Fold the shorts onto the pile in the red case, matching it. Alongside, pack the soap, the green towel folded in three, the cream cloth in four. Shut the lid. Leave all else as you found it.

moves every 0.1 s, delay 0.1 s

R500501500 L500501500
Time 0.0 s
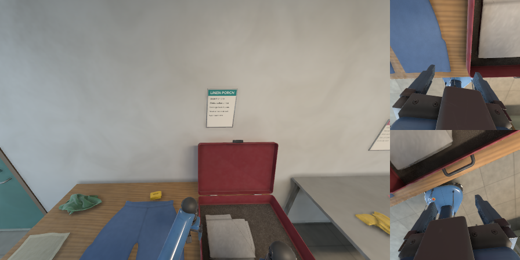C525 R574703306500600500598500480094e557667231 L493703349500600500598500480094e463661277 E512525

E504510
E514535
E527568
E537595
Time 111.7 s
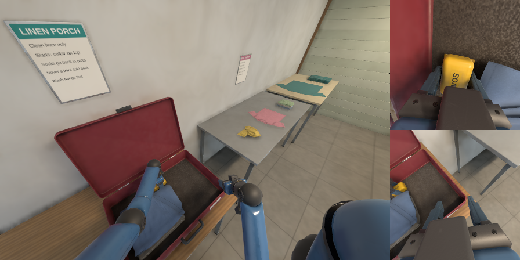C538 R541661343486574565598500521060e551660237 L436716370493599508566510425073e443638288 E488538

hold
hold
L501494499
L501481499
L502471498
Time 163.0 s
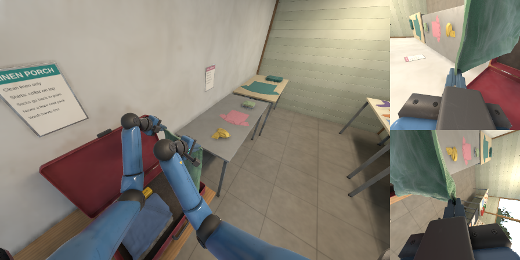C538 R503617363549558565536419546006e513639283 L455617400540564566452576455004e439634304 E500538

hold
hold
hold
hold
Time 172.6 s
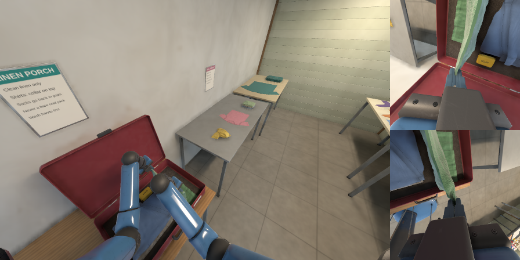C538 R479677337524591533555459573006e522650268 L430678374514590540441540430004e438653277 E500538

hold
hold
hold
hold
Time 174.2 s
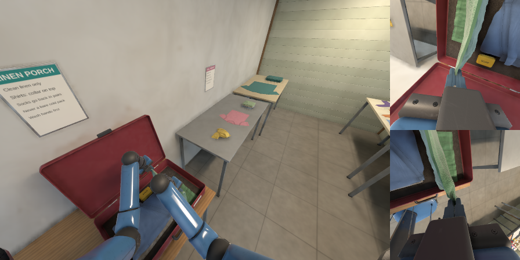C538 R479677337524591533555459573006e522650268 L430678374514590540441540430004e438653277 E500538

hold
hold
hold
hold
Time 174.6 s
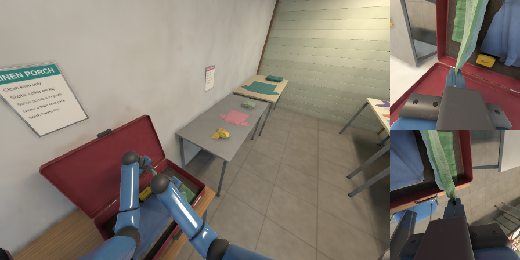C538 R479677337524591533555459573006e522650268 L430678374514590540441540430004e438653277 E500538

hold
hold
R503505504 L503505504501500501500
R506510508500499499500 L506509508502500502500
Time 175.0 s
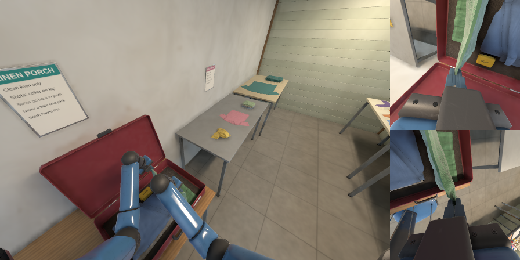C538 R479677337524591533555459573006e522650269 L430678374514590541441541430004e439653277 E500538

R508513509 L507511510502501502500
R509513510501500500500 L508511510502501502500
R509513511501500500500 L508512510502500501500
R508512510501500499500 L508512511502500501500
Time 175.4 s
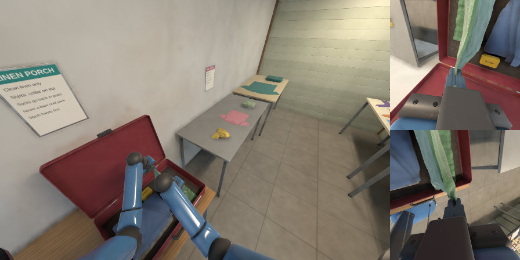C538 R483682342525591534554458573006e524651269 L433683378512589543439541432004e440653277 E500538

R509512511501500499500 L509512511502500500500
R509513512502500499500 L509513511
R510514512 L509514512501501499500
R510514513501500499500 L510513513502501499500
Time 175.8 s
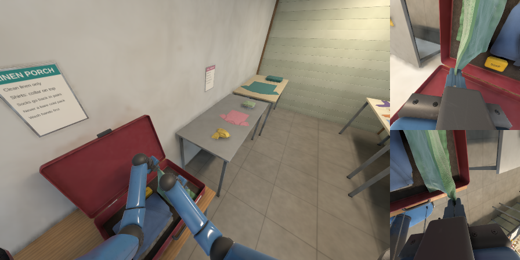C538 R486688347527590536553456572006e526651270 L437688384512588545440543433004e441651280 E500538

R511514514502500499500 L511514514502500499500
R511514514502500499500 L511515514502500499500
R511515513501500499500 L511515514
R510515513502499499500 L511514514502501499500
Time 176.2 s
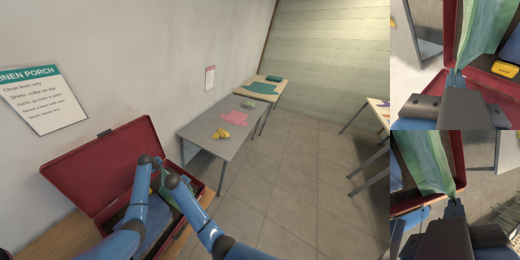C538 R491694353528588537553453571006e527651272 L442695390514587548440546434004e442650283 E500538

R510515514502499499500 L511515513502501499500
R511515514502500498500 L510515513502501499500
R510514514503500498500 L510514513502500498500
R510514513503500499500 L510514513502500498500
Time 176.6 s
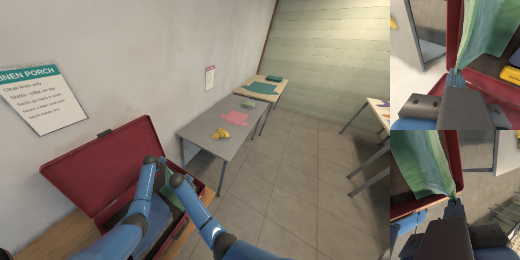C538 R496700359530587540551450570006e528651273 L446701396516585550440549436004e443647288 E500538

R509513512502500499500 L510513513503501499500
R509513512502500498500 L509513512503501499500
R509513512502500498500 L509512511
R509513511502500499500 L509512510502501498500
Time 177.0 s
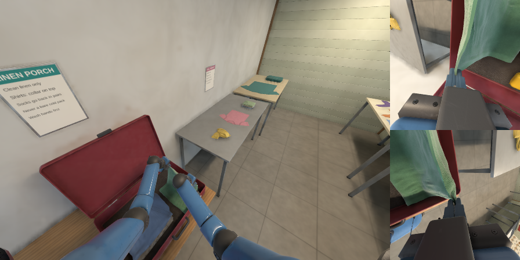C538 R500706365532585542550447568006e528649276 L450707402519583552441552438004e444643293 E500538

R508512510502500499500 L508512510
R508511510502500499500 L508512510502500499500
R508511510502500499500 L508511510502500499500
R507510509502500499500 L507510509502501499500
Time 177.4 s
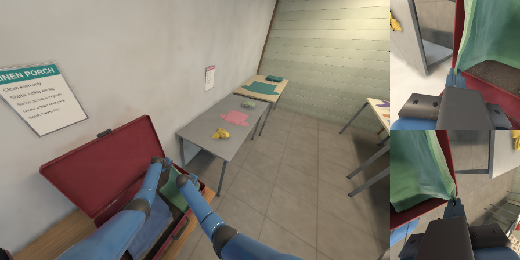C538 R503711370533583545549444567006e528648279 L454712406520582554442555440004e445638300 E500538

R504506505 L504506506
hold
hold
R500500499501500499500
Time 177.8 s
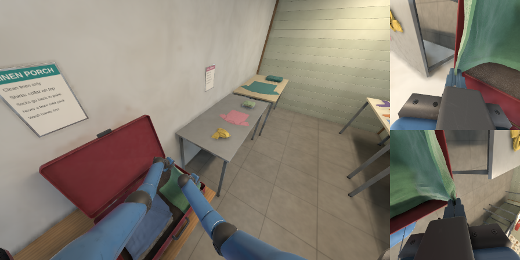C538 R505713372534582546549443566006e528648279 L455714408521581555442556441004e445635302 E500538

hold
hold
hold
L500500500501500499500
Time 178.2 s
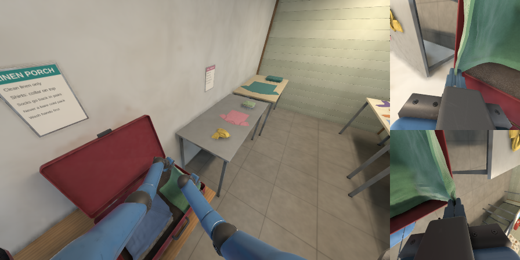C538 R505713372534582546548442566006e528648280 L455714408521581555442556441004e445635303 E500538

hold
hold
Le500504499
R500500500e501508498 Le500510496
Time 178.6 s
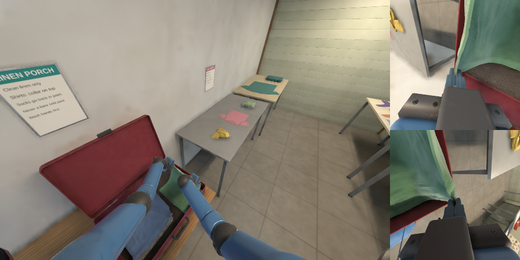C538 R505713372534582546548442566006e528648280 L455714408522580556442557441004e445636302 E500538

Re502512498 Le500516494
R500500500e502515497 L501500500e501520493
Re502517497 Le501522493
Re502519498 Le500524493
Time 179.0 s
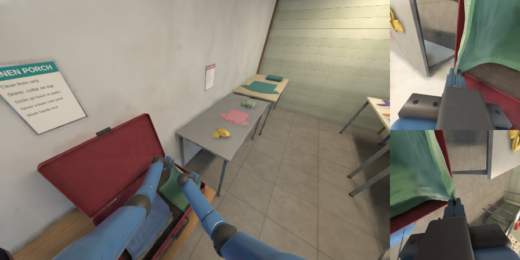C538 R505708372534582546549442566006e529649279 L456709408522580556442557441004e445639299 E500538

Re502521498 Le500524494
Re501521498 Le500524495
Re501521499 Le500523496
Re500520500 Le500523497
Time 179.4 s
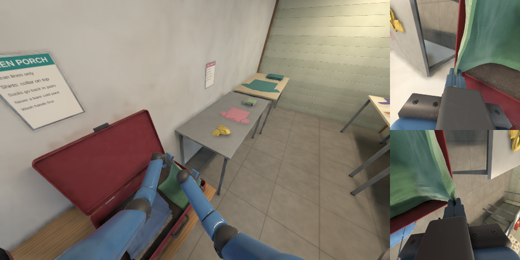C538 R505700372534582546548442566006e529650278 L456700408522580556442557441004e445642297 E500538

Re500520500 Le500521498
Re500518500 Le500519499
Re500515501 Le500516500
R500501500e500512501 L500501500e500513500
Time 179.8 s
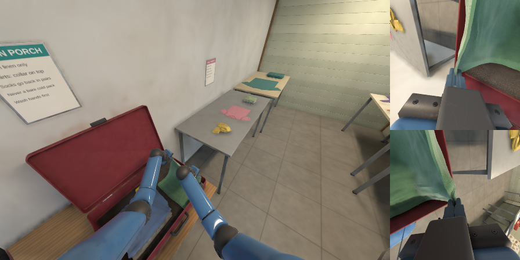C538 R505692372534582546548442566006e529649278 L456692408522580555442557441004e445642296 E500538

Re500509501 Le500509500
hold
hold
hold
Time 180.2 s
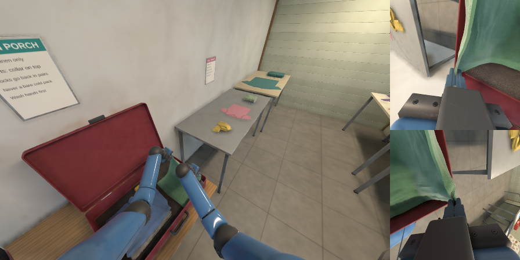C538 R505688372534582546549442566006e529648278 L456689408522580555442557441004e445641296 E500538

hold
R505502504497500502500 L503503504496499500500
R508504508495500504500 L506504508492499501500
R506508506495500505500 L505506506492499502500
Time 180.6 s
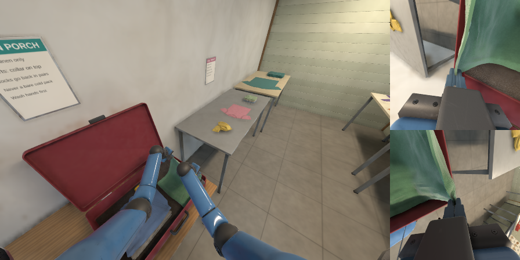C538 R507689374532584543550447568006e530648281 L457690411521583551443553437004e446637301 E500538

R501512500495500504500 L501511501494499502500
R497515496496500503500 L498516496495499503500
R496518495496500503500 L496517495496499503500
R496518494497500503500 L495518494497499503500
